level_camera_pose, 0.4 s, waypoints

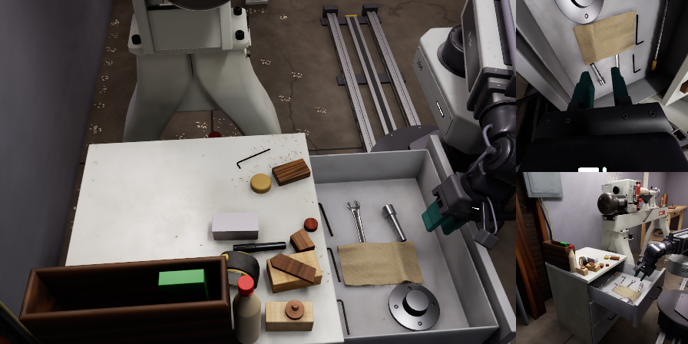R 342 762 502, -39 92 -3, -92 -39 -7, 30. Base. Camera 1383, 0 77 63, 100 0 0
R585691376461592497408461493030 B500500500

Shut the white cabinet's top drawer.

R615685377442581496419442494030
